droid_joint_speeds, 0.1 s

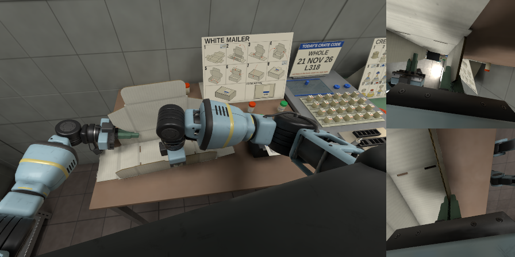R joints 78 18 -76 101 61 -98 -11, 420 -32 852, 0 1 -100, -100 3 0, 3. L joints 62 21 -36 57 109 -76 -89, 568 101 862, -2 -94 -33, 100 -2 0, 3. Torso joints 458. Base. Head -15 52. Camera 154 -19 1367, 60 -16 -79, -26 -97 0

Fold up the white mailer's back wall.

[0.00, 0.00, 0.00, 0.00, 0.00, 0.00, 0.00, 1.00, 0.00, 0.00, 0.00, 0.00, 0.00, 0.00, 0.00, 1.00, 0.000, 0.000, 0.000, 0.00, 0.00, 0.00]
